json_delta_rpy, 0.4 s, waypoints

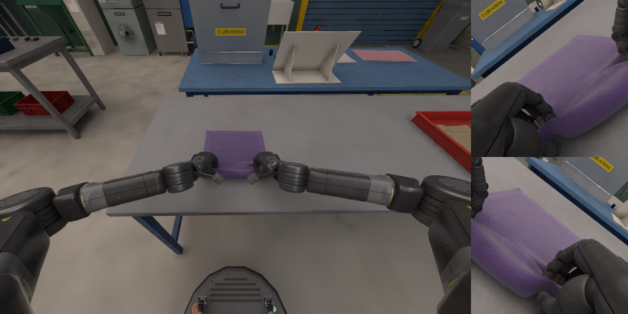R 489 -88 27, 21 15 -97, 95 19 24, 14, tips 16 35 122, 21 64 124, 4 66 124, -12 64 122, -28 66 110. L 490 86 26, 21 -15 -97, -95 19 -24, 18, tips 16 -34 122, 21 -65 125, 4 -68 124, -13 -65 122, -28 -67 109. Base. Head 0 46. Camera 101 0 559, 65 0 -76, 0 -100 0

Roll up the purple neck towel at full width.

{"right": {"position": {"x": 8.3, "y": -0.3, "z": 6.3}, "rotation": {"roll": 0.0, "pitch": 13.3, "yaw": -0.1}, "grip": 0.07, "thumb": {"thumb_x": 0.0, "thumb_y": 4.4, "thumb_z": -0.1}, "index": {"index_x": 0.0, "index_y": -3.7, "index_z": 0.3}, "middle": {"middle_x": 0.0, "middle_y": -2.0, "middle_z": 0.0}, "ring": {"ring_x": 0.0, "ring_y": -2.0, "ring_z": 0.0}, "little": {"little_x": 0.0, "little_y": -2.0, "little_z": 0.0}}, "left": {"position": {"x": 7.8, "y": 0.1, "z": 5.5}, "rotation": {"roll": 0.0, "pitch": 13.3, "yaw": -0.1}, "grip": 0.00, "thumb": {"thumb_x": 0.1, "thumb_y": -4.8, "thumb_z": 0.0}, "index": {"index_x": -1.0, "index_y": 4.1, "index_z": -0.2}, "middle": {"middle_x": 0.0, "middle_y": 4.1, "middle_z": 0.0}, "ring": {"ring_x": 0.0, "ring_y": 3.6, "ring_z": 0.0}, "little": {"little_x": 0.0, "little_y": 3.0, "little_z": 0.0}}, "base": {"forward": 0.2, "left": 0.0, "turn_left": 0.0}}
